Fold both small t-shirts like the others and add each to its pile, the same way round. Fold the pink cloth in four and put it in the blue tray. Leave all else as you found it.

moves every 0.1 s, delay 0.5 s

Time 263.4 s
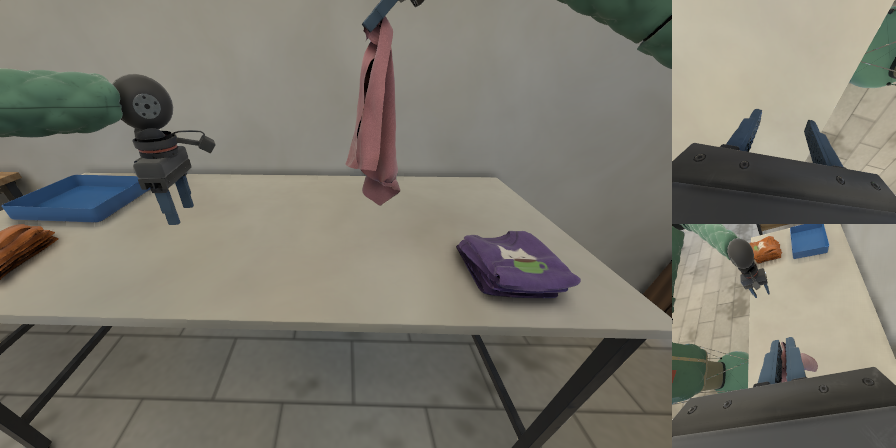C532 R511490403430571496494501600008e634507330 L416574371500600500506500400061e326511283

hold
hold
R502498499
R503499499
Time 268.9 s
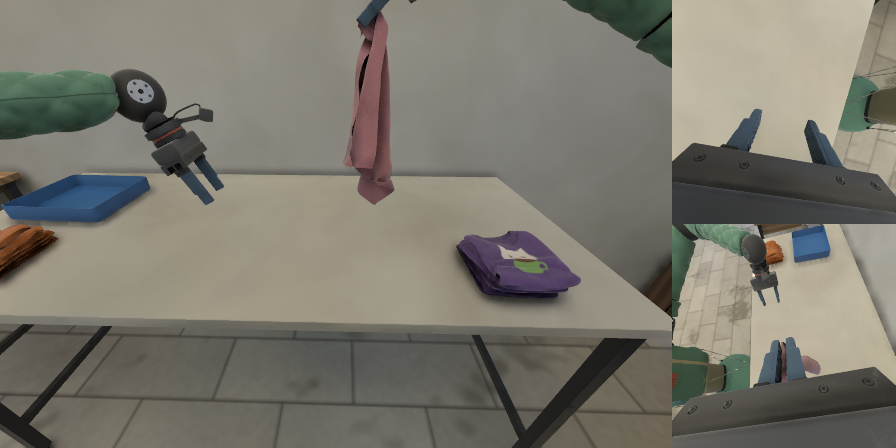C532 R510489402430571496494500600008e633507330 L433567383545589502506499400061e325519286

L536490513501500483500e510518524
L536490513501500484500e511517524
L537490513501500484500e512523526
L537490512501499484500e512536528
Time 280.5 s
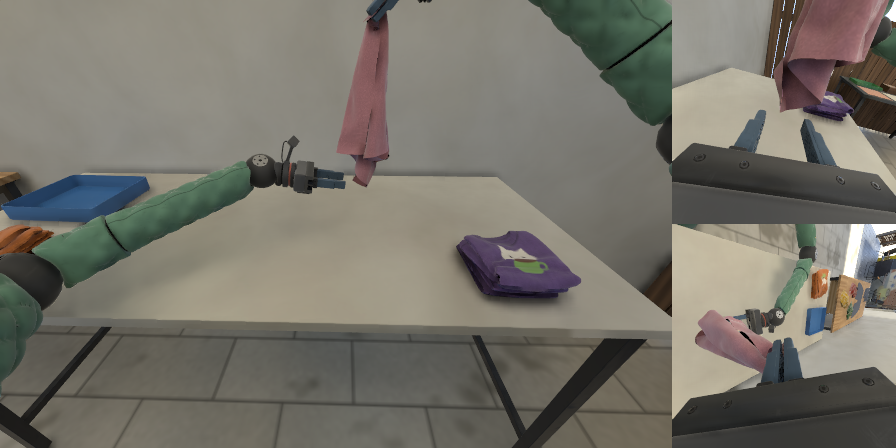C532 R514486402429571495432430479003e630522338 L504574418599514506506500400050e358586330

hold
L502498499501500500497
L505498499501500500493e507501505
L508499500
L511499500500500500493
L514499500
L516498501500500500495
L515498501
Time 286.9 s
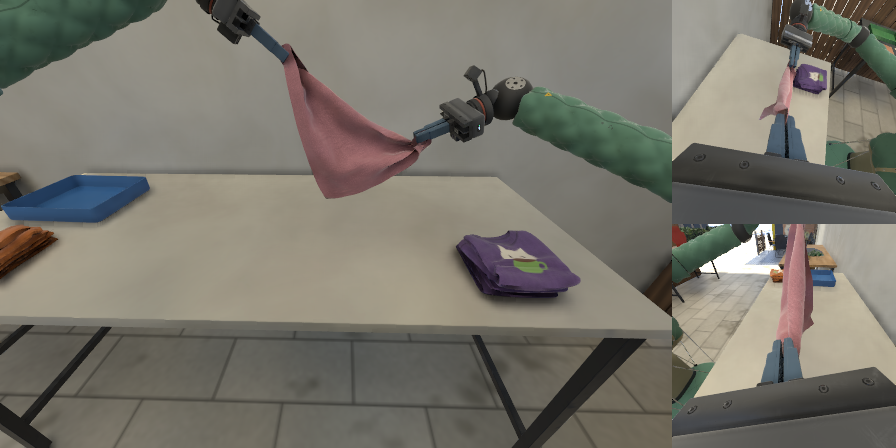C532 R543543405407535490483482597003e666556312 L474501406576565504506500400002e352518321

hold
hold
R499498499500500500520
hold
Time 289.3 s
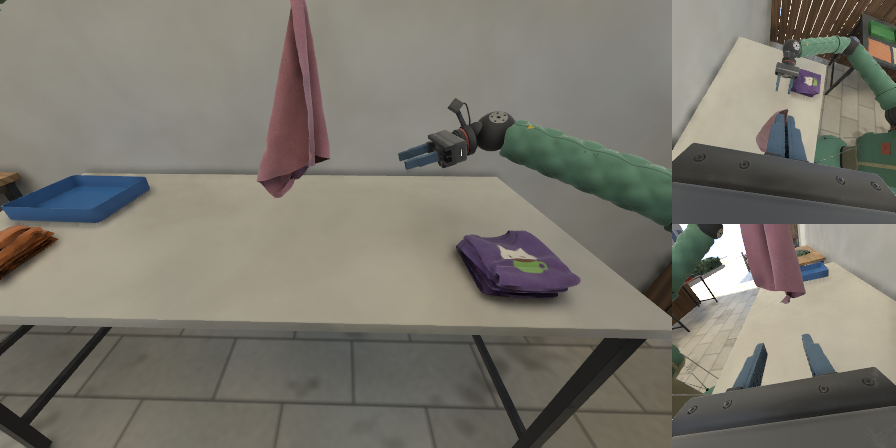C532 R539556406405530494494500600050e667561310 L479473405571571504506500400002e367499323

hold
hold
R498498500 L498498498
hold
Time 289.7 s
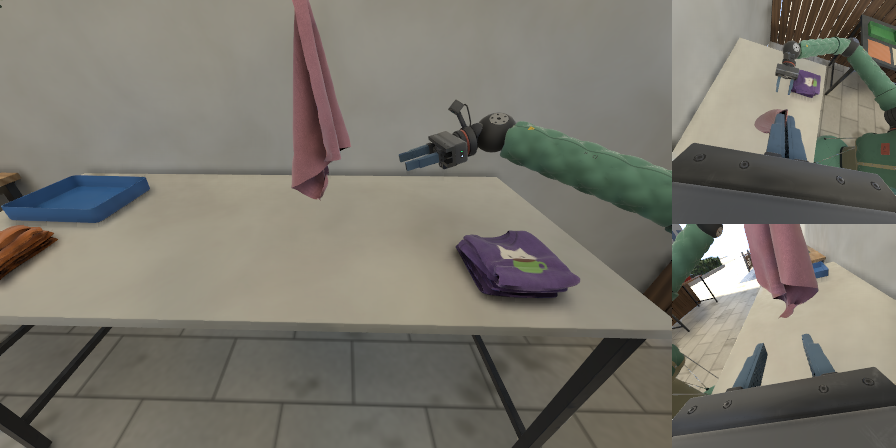C532 R539557406405530494494500600050e667561310 L479473405571571504506500400002e367499323

hold
hold
hold
hold
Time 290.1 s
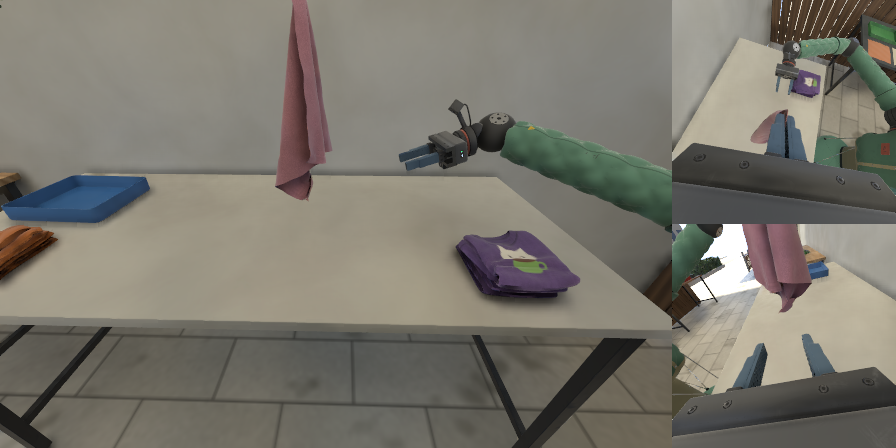C532 R539557406405530494494500600050e667561310 L479473405571571504506500400002e367499323

hold
hold
hold
hold
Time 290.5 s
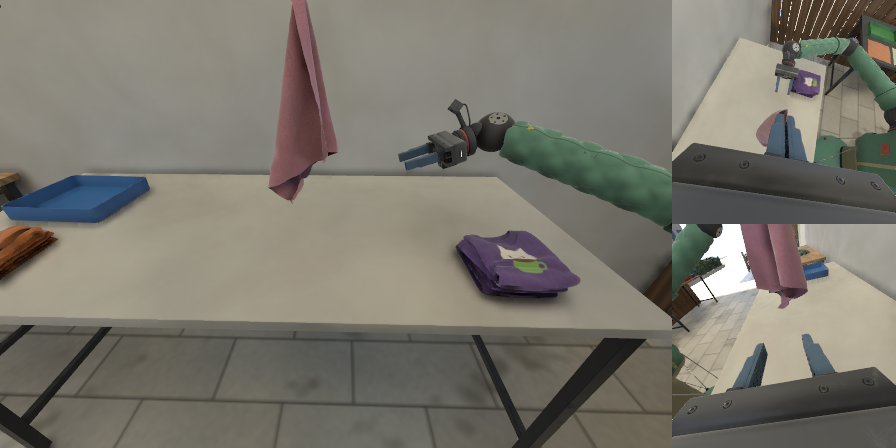C532 R539556406405530494494500600050e667561310 L479472405571571504506500400002e367499323

hold
hold
hold
hold
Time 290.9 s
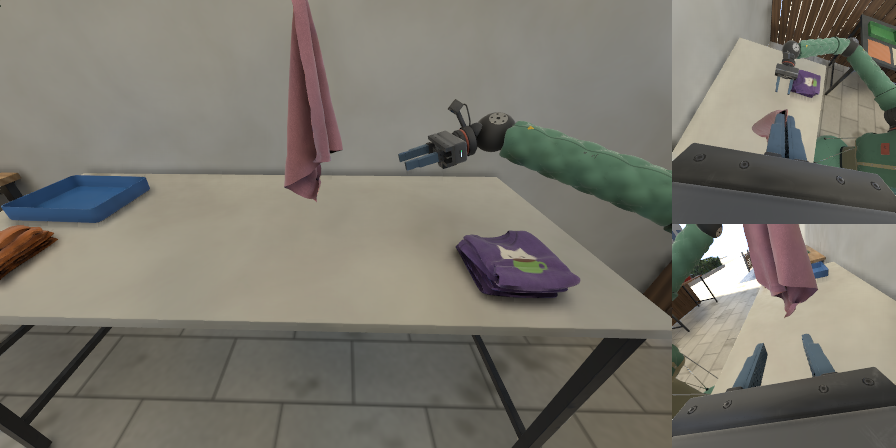C532 R539556406405530494494500600050e667561310 L479472405571571504506500400002e367499323

hold
hold
hold
hold
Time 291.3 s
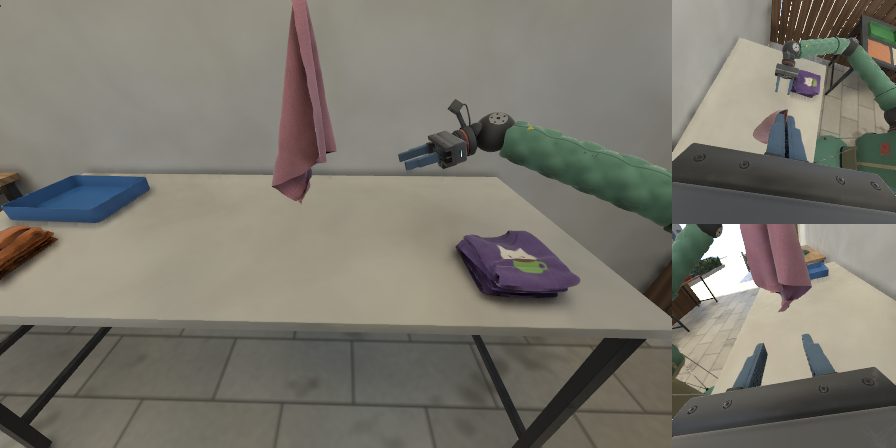C532 R539556406405530494494500600050e667561310 L479472405571571504506500400002e367499323

hold
hold
hold
hold
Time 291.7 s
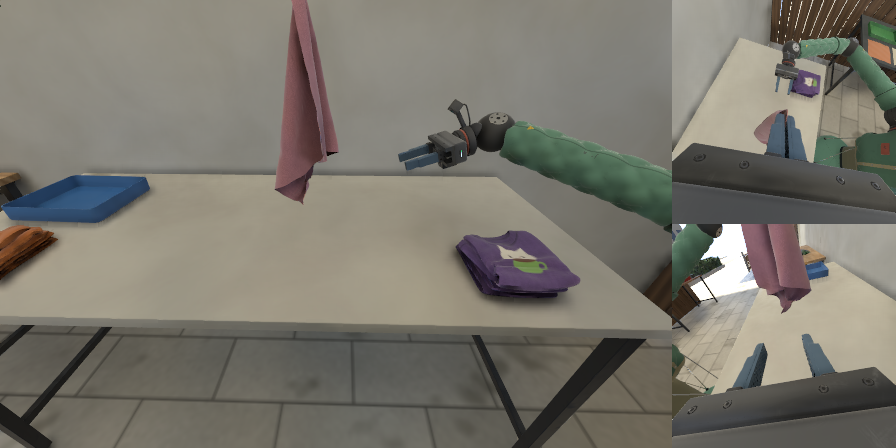C532 R539556406405530494494500600050e667561310 L479472405571571504506500400002e367499323

hold
hold
hold
hold
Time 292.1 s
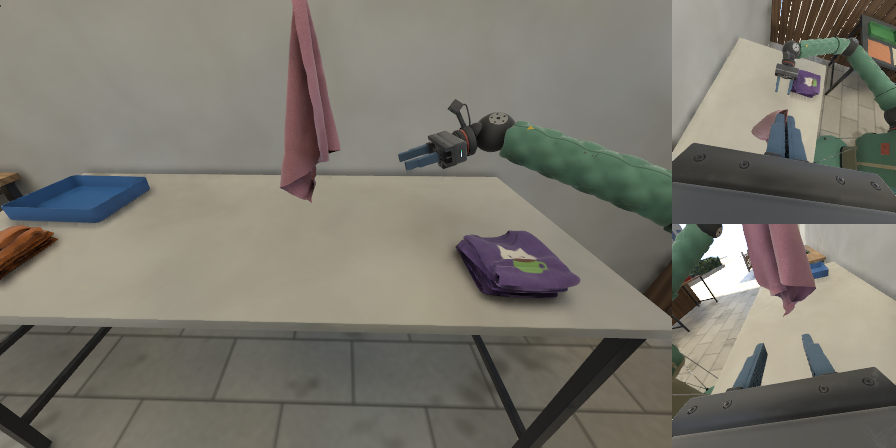C532 R539556406405530494494500600050e667561310 L479472405571571504506500400002e367499323

hold
hold
hold
hold
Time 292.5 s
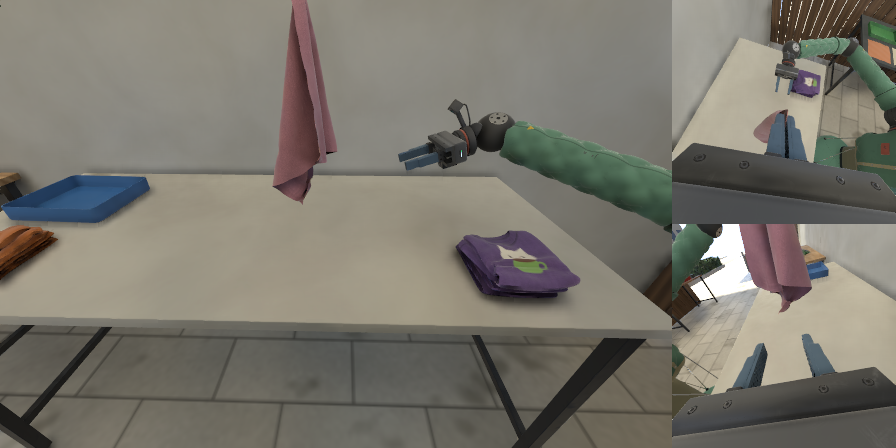C532 R539556406405530494494500600050e667561310 L479472405571571504506500400002e367499323

hold
hold
hold
hold
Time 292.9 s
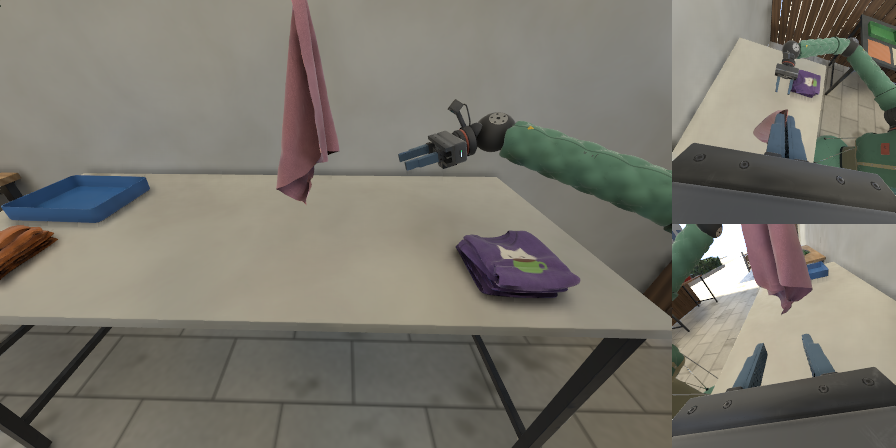C532 R539556406405530494494500600050e667561310 L479472405571571504506500400002e367499323

hold
hold
hold
hold
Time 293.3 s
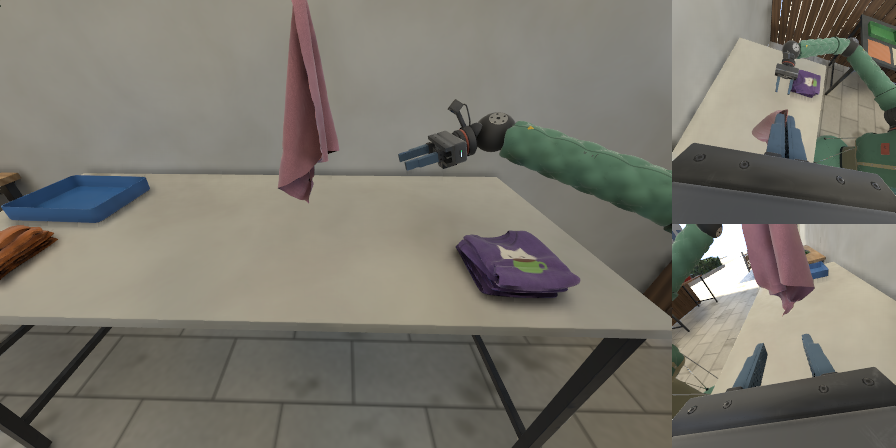C532 R539556406405530494494500600050e667561310 L479472405571571504506500400002e367499323

hold
hold
hold
hold
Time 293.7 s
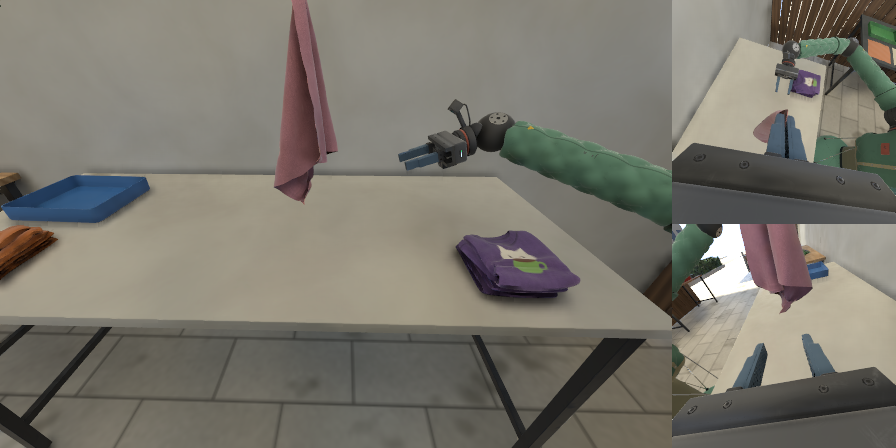C532 R539556406405530494494500600050e667561310 L479472405571571504506500400002e367499323

hold
hold
hold
hold
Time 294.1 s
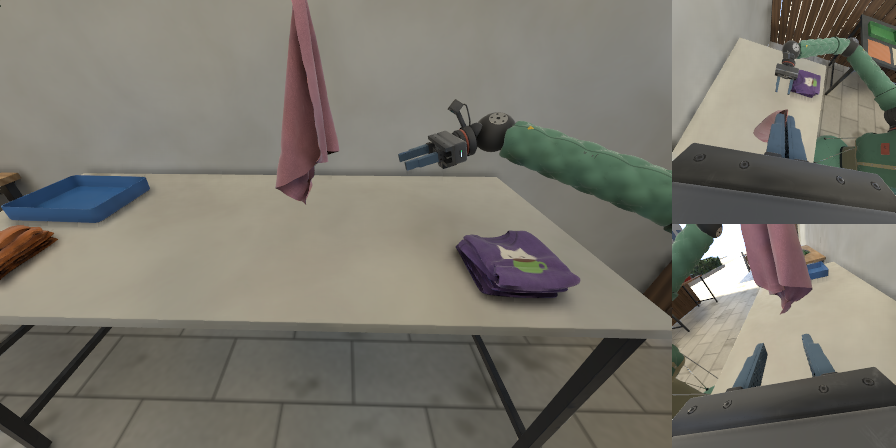C532 R539556406405530494494500600050e667561310 L479472405571571504506500400002e367499323

hold
hold
hold
hold
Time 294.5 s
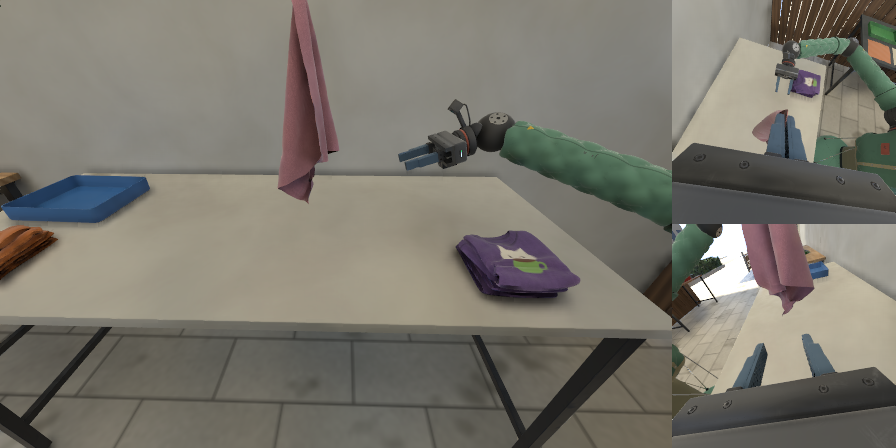C532 R539556406405530494494500600050e667561310 L479472405571571504506500400002e367499323

hold
hold
hold
R498498495500502500500
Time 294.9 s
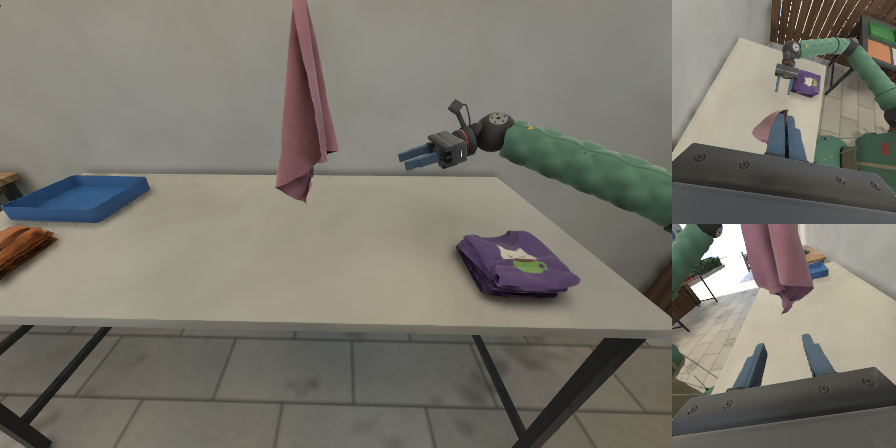C532 R539556406405530494494500600050e667561310 L479472405571571504506500400002e367499323

R497497491500505500500
R495495488500508500500
R493494485501511500500
R491494482501514500500
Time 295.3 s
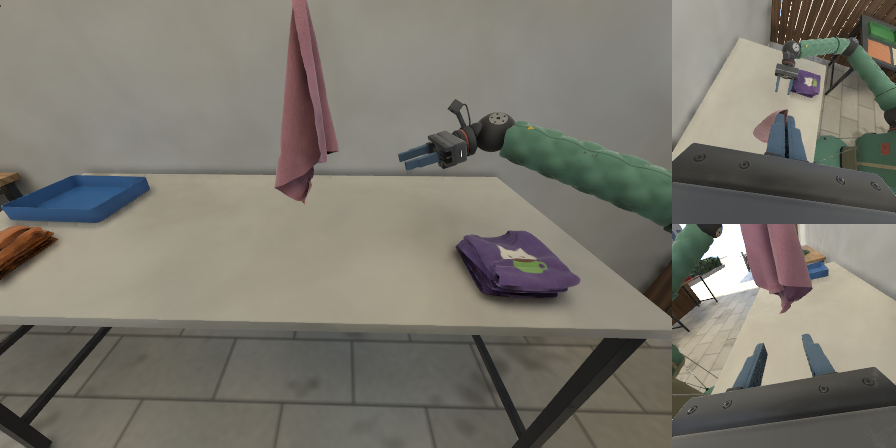C532 R539556406405530494494500600050e667561310 L479472405571571504506500400002e367499323

R490494480500516500500e511487482
R489494479500517500500e511481481
R488493481501517500500e508479485
R488494483501516500500
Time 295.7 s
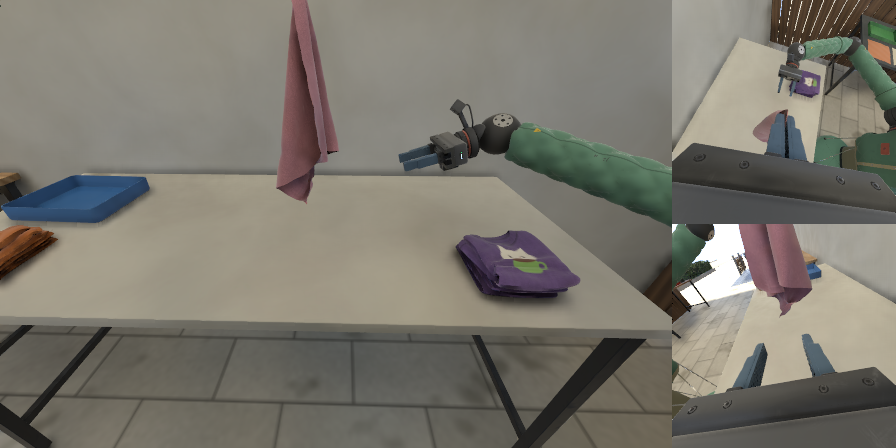C532 R537555401405530506506500600050e671560304 L479472405571571504506500400002e367499323

R488494484500515500500e502476493
R489496486500513500500e500479496
R490495489500511500500e498482500
R491496491500510500500e497488503
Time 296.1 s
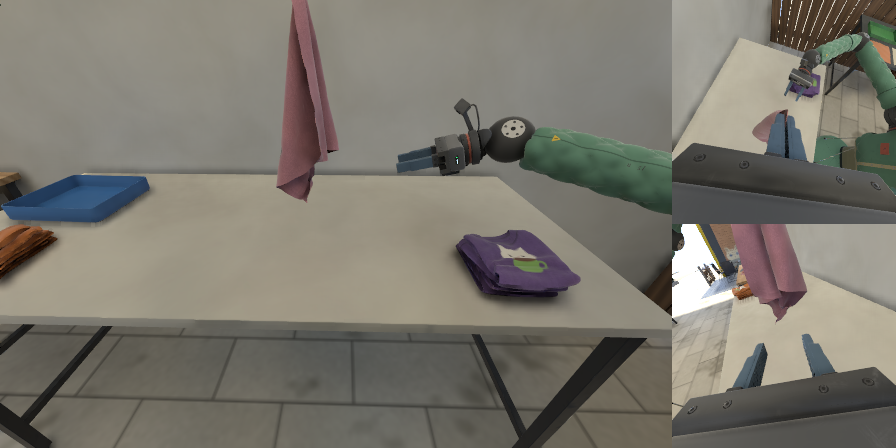C532 R532553393409530530531499595050e677551295 L479472405571571504506500400002e367499323

R490496491500510500500e495493507
R488496491500512500500e494502512
R487495492500513500500e492508517
R485495492500514501500e489510522
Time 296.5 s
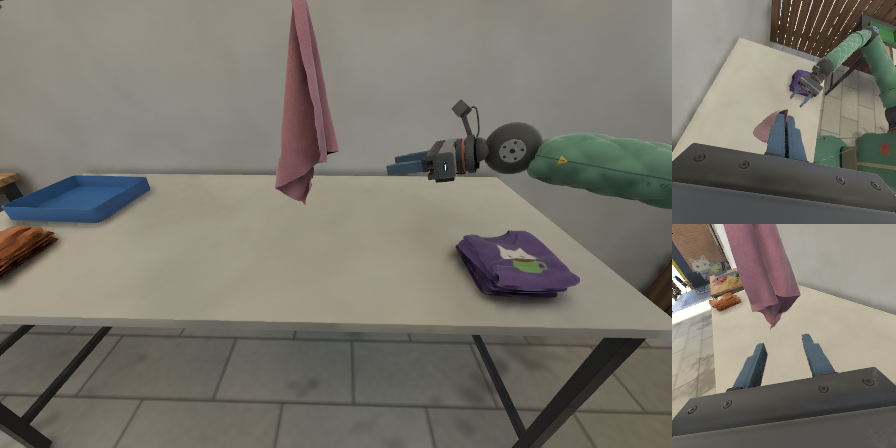C532 R528552388417529547549499587050e678541291 L479472405571571504506500400002e367499323

R481494492501516501500e485508529
R478493491501517501500e477502536
R476493491501517500500
R475493492501517500500
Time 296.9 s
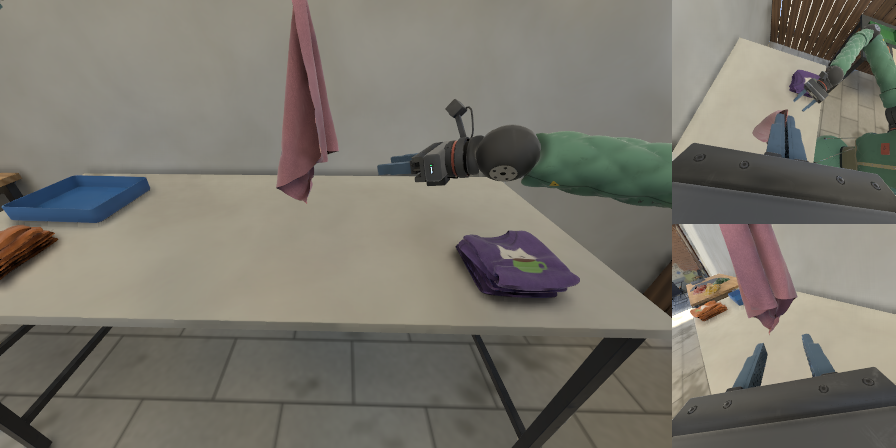C532 R524551385424529559561499579050e677540292 L479472405571571504506500400002e367499323

R473494492501518501500
R472494493500518501500e453487550
R471494493500517500500e447484549
R474494494501516500500e448477541
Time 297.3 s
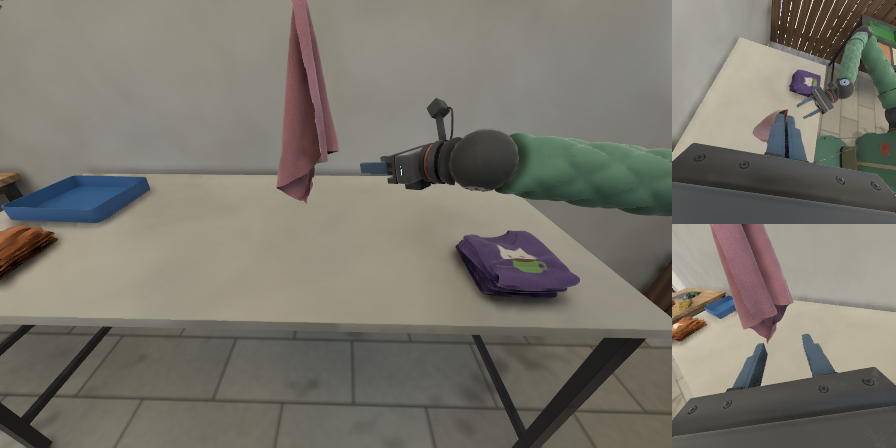C532 R515548381443528577580499560050e668542308 L479472405571571504506500400002e367499323

R477495496501514500500e452477533
R482495497500510500500e461485524
R487497497500508500500
R493498498500505500500
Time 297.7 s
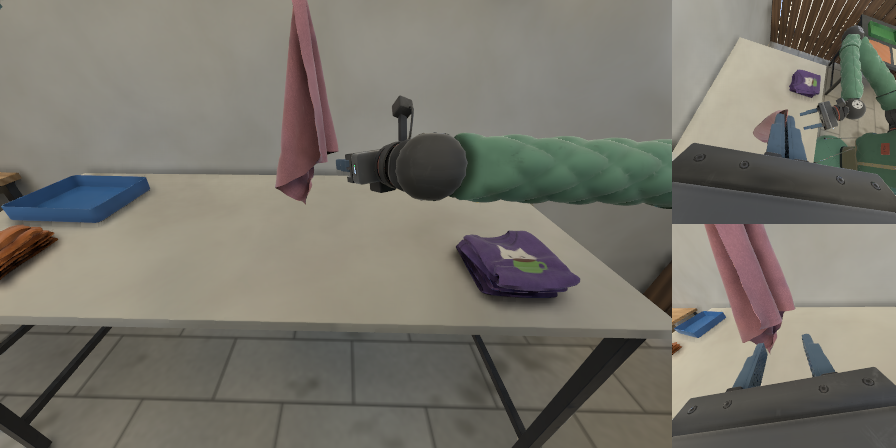C532 R503546378464527589593500537050e648536328 L479472405571571504506500400002e368499323

hold
hold
hold
hold
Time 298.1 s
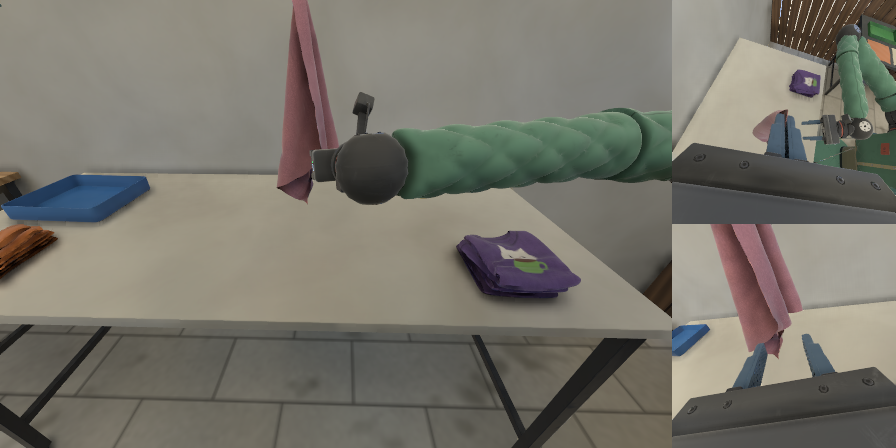C532 R495545377479526594598500521050e631527339 L479472405571570504506500400002e368499323

hold
R501499499
hold
hold
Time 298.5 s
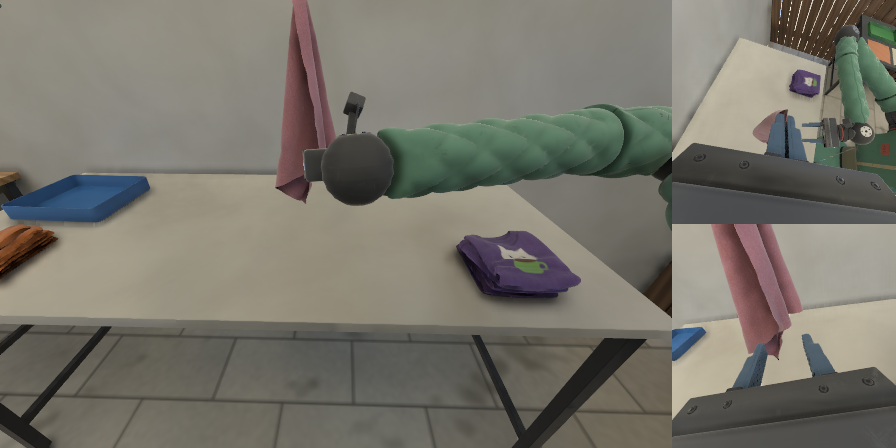C532 R495545377481526595598500520050e629527340 L479472405571570504506500400002e368499323

hold
hold
hold
hold
hold
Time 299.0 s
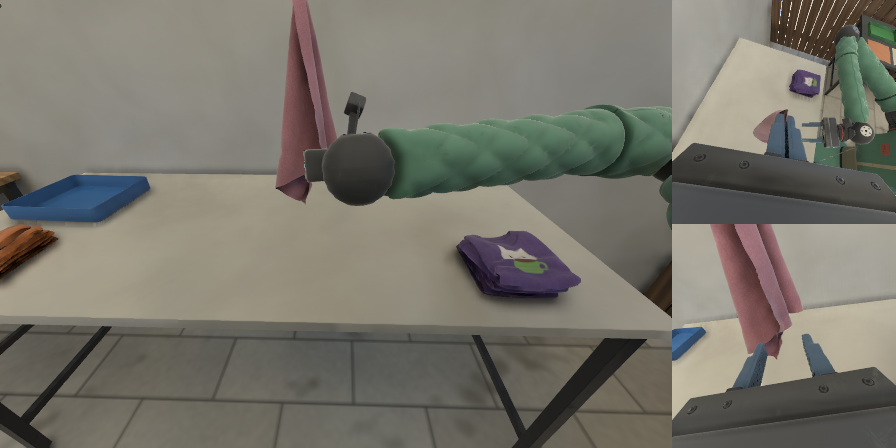C532 R495545377481526595598500520050e629527340 L479472405571570504506500400002e368499323

R501499502500500500503
R501499505500500500505
R501500509
R500500512500500500504
R500500513
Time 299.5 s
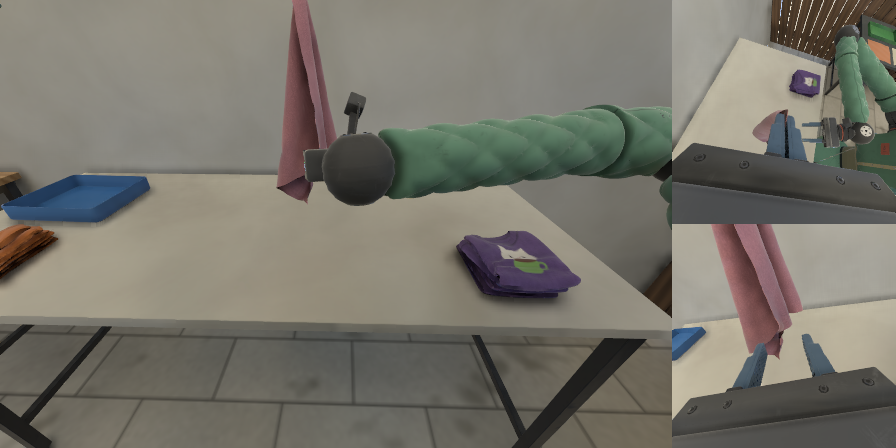C532 R495545377481526595598500520050e629527340 L479472405571570504506500400002e368499323

R500499512e501503500
R500499509
R500499506
R500499503
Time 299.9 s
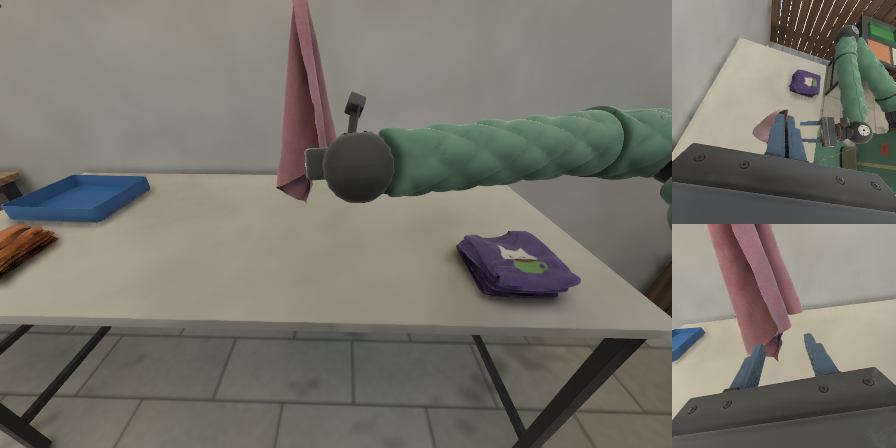C532 R495545380481526595598500520055e630528340 L479472405571570504506500400002e368499323

hold
hold
hold
R498499500
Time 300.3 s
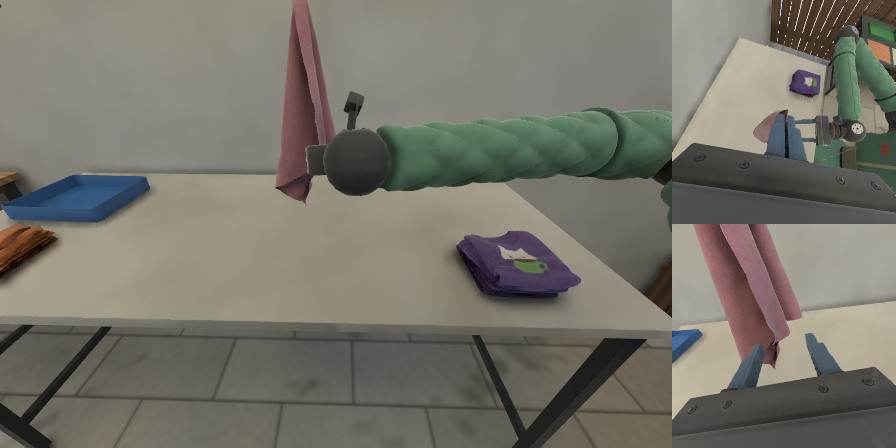C532 R495546386481527594598500520059e630529340 L479472405571570504506500400002e368499323

R496500502501500500492
R494501504
R493501507500500500486
R494502512
R496503515500500500497
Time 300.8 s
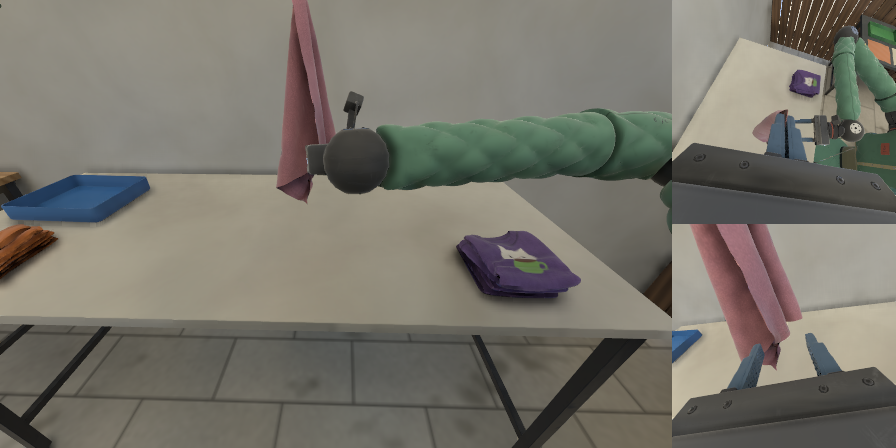C532 R495546386481527594598500520059e630529340 L479472405571570504506500400002e368499323

R497503514e497505503
R499501512
R500499508
R500500505
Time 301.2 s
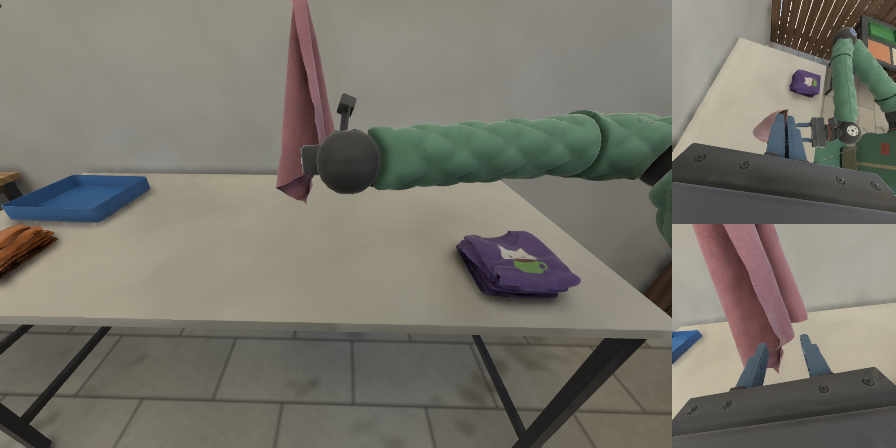C532 R492547390481526595598500520045e627530342 L479472405571570504506500400002e368499323

R500499502
R500499500
hold
R500498499500500500488
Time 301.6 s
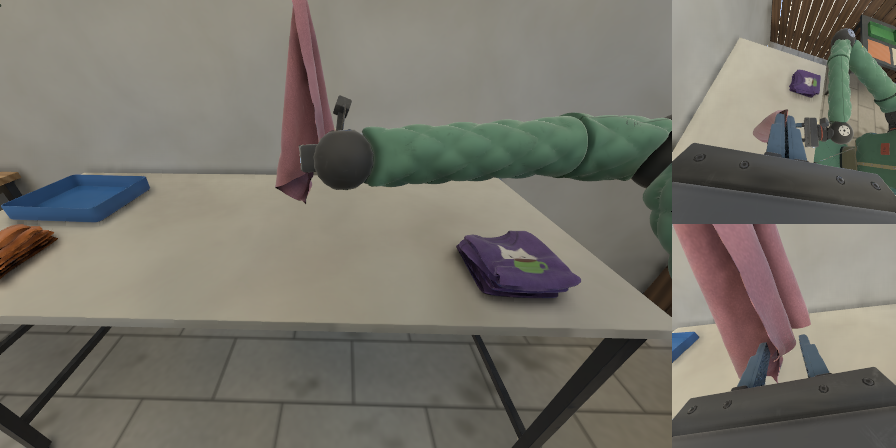C532 R491548396481526595598500520042e627531343 L479472405571570504506500400002e368499323

hold
hold
hold
hold
hold
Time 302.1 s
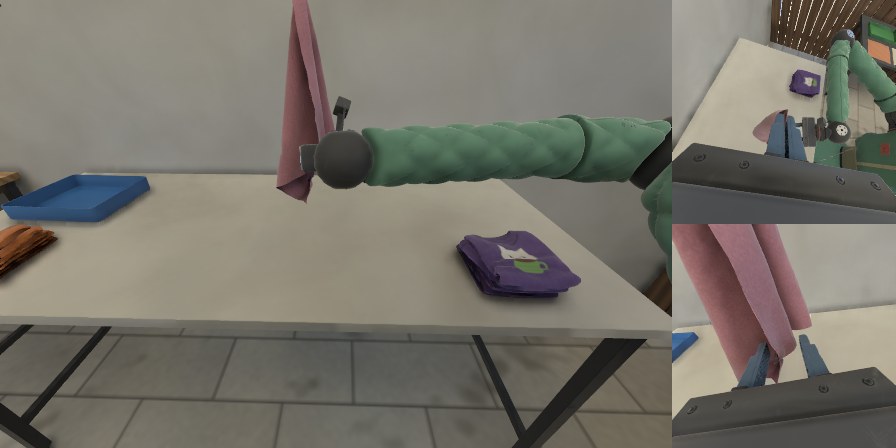C532 R491549397481526595598500520042e627531343 L479472405571570504506500400002e368499323

R501499498500500500490
hold
R500498499
hold
R500498499500500500492
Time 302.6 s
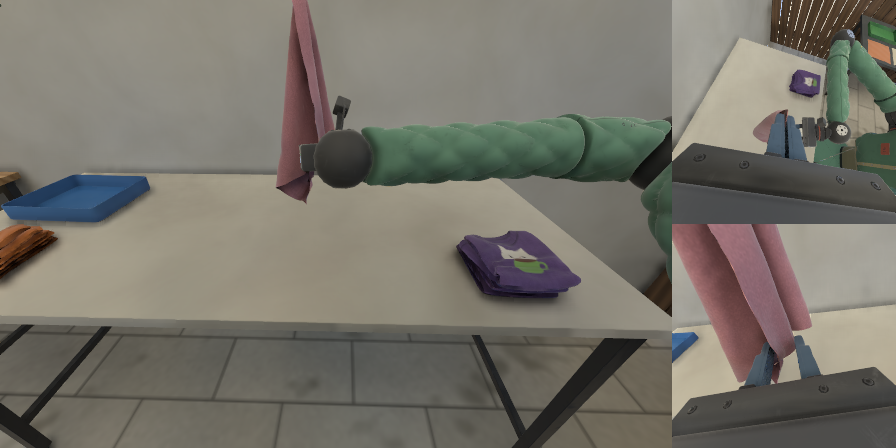C532 R491549397481526595598500520030e626531343 L479472405571570504506500400002e368499323

hold
hold
hold
R501499499500500500488
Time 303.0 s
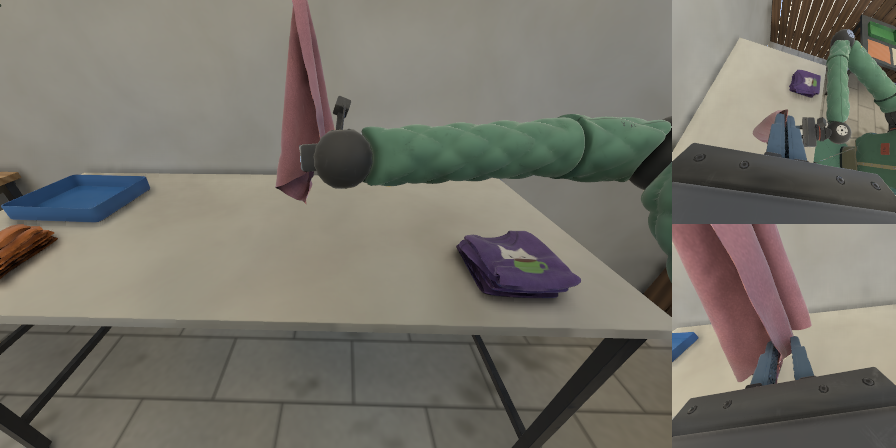C532 R491549397481526595598500520020e626531343 L479472405571570504506500400002e368499323

hold
hold
hold
hold
hold
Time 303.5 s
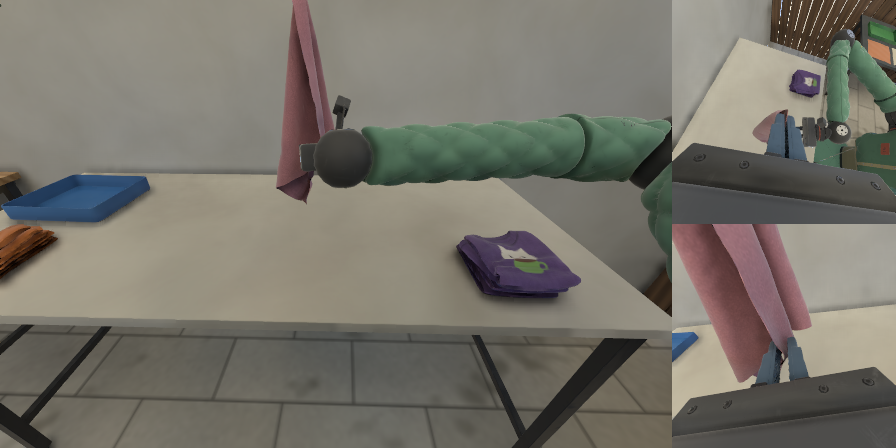C532 R491549397481526595598500520003e626531343 L479472405571570504506500400002e368499323

hold
hold
hold
hold
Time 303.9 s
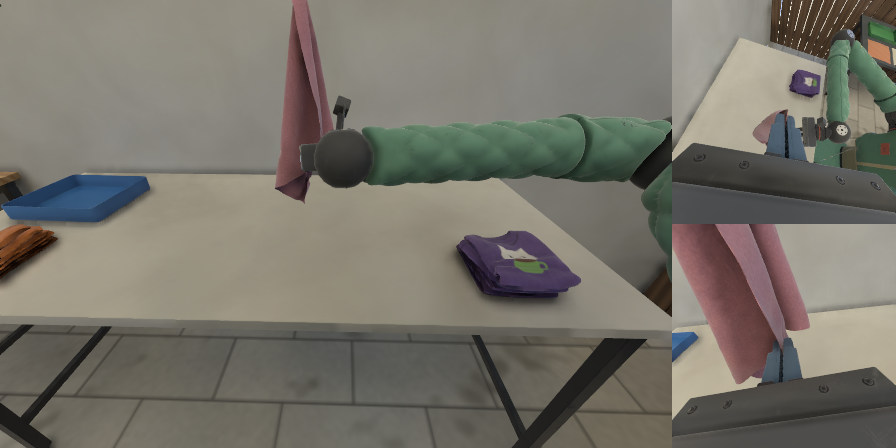C532 R491549397481527594598500520002e627531343 L479472405571570504506500400002e368499323

hold
hold
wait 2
R501498497500499500500 L499499497498498501500
R503497496499498499500 L497500496496496501500
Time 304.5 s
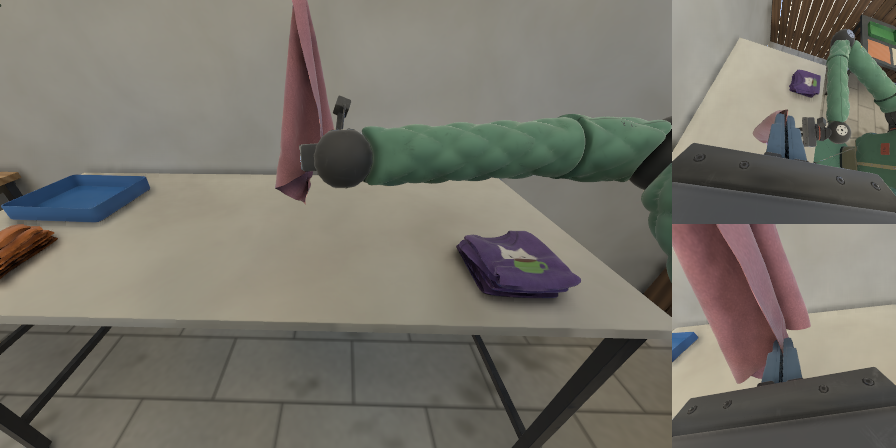C532 R491549397481527594598500520002e627531343 L479472405571570504506500400002e368499323

R506496495498497497500 L496501494494494500500
R507495494497496496500 L494501493493492500500
R508494493496495496500 L492502492490490500500
R509494492495494495500 L492503490488489500500
R510494492495493494500 L491504490488488500500e493499494
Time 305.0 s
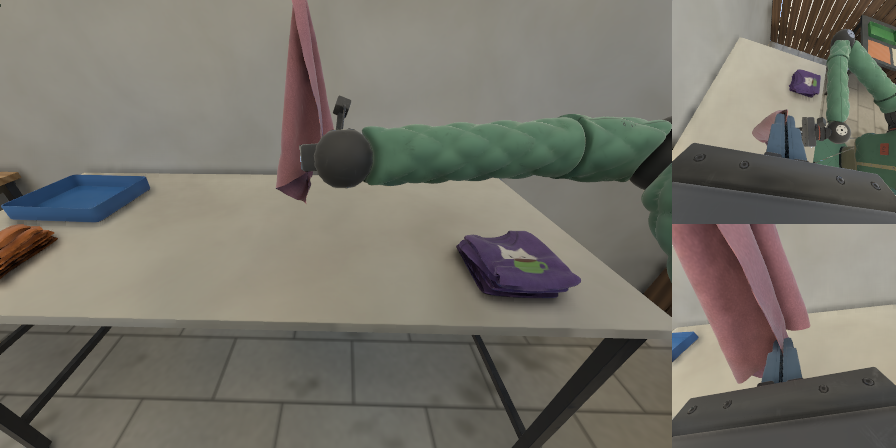C532 R491549397480527594598500521002e628531342 L479473404570571504508498400002e367498322

R510493491495493494500 L491504490488488501500
R509493491495493494500e514493488 L492503490488488501500
R509493492495493494500e515491487 L492505491487487500500
R508493492495493495500 L491505490487487500500
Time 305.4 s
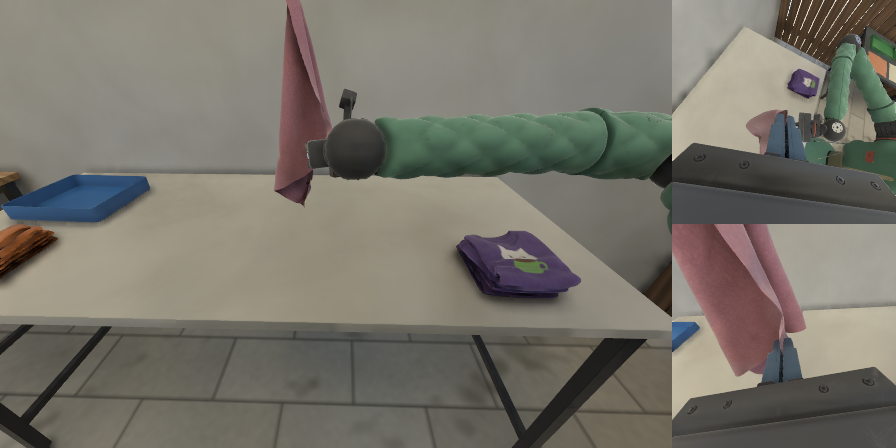C532 R494547394476533591596495527002e634528338 L476474402570572504521485403002e363498319

R508493491495493495500 L491506490488488501500
R508493491496493494500 L492504490488488501500
R509492492496493494500 L492505490488487501500
R507492492495493494500 L493505490488487501500e494499493
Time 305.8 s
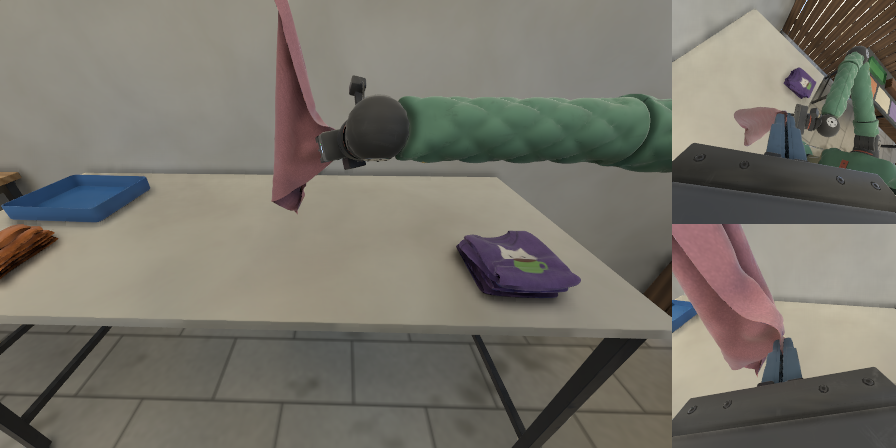C532 R498545391470542586592489538002e640524332 L472477398569573504538468413002e358497314

R508492491495493494500 L493505490488487500500e494498493
R508492491495493495500 L493506490488488500500e494500494
R507492492495493495500 L493506490488488501500
R507493492495494494500 L493506491488487501500
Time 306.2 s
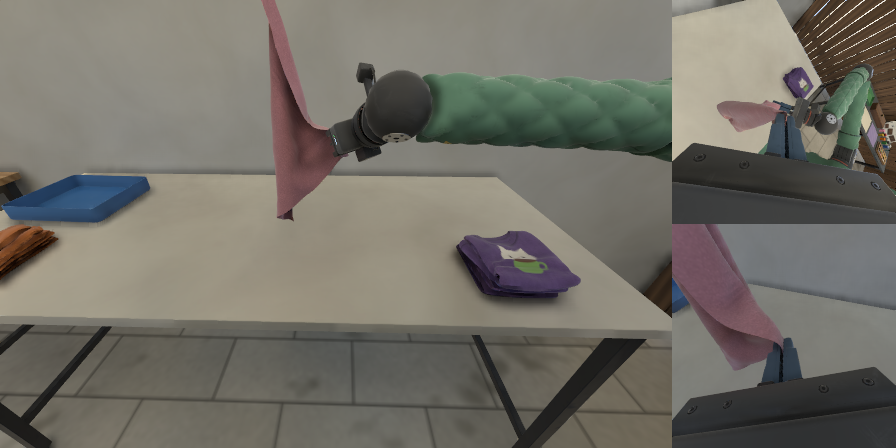C532 R502542388465550579586484548002e645521326 L468479394567574503554453430002e354496310

R507493492495494494500 L493506491489487501500
R506492492495493494500 L493506490489487501500
R506492492496493494500 L494506489489487501500
R506493492496493494500 L494507490489487500500e496498493
